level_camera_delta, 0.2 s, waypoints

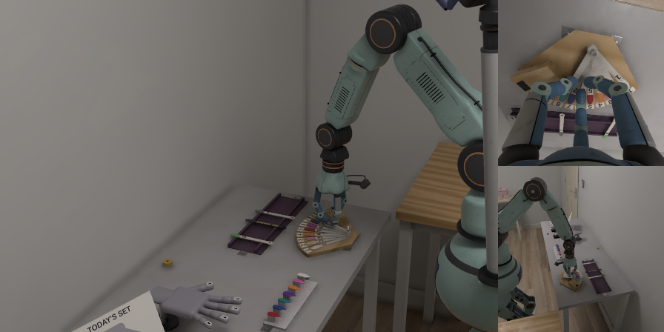R 207 915 1718, -1 100 -1, -73 -1 -68, 13, tips 0 -15 147, 12 7 146, -12 7 147. Base. Camera 1753, -1 40 92, 100 3 0

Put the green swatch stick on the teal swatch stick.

R410490480499485501499t500500500i500500500m500500499 B500500500
